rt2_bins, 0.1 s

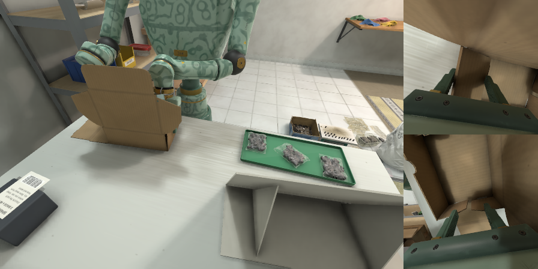R 416 -190 890, -1 0 -100, 100 7 -1, 60. L 419 12 861, 28 1 -96, 6 -100 0, 66. Base. Camera 903 255 1297, -73 -15 -66, -22 98 1

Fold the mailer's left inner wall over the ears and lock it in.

0 128 128 129 128 128 128 116 130 131 124 129 123 128 196 128 128 128
